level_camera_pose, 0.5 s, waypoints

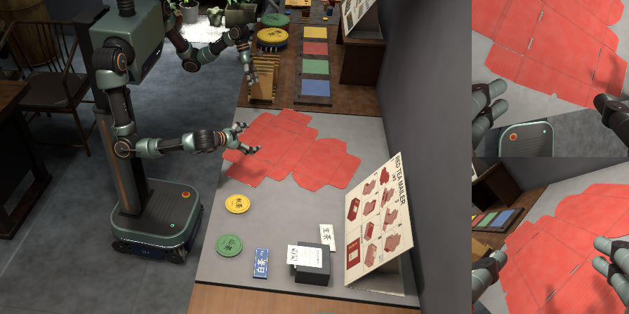R 52 1060 1304, 77 37 52, 35 43 -83, 89, tips 0 -54 146, 12 52 147, -12 52 147. L 67 1039 1687, 26 85 -46, -23 -41 -88, 90, tips 0 54 145, 12 -52 147, -12 -52 147. Base. Camera 2054, -1 67 75, 100 1 0
R513765576577537552535543417089t500500500i500500500m500500500 L517760672526585454477459412090t500500500i500500500m500500500 B500500500

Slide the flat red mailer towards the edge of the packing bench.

R513789576577537552535543417089 L517783672526585454477459412090t500500501
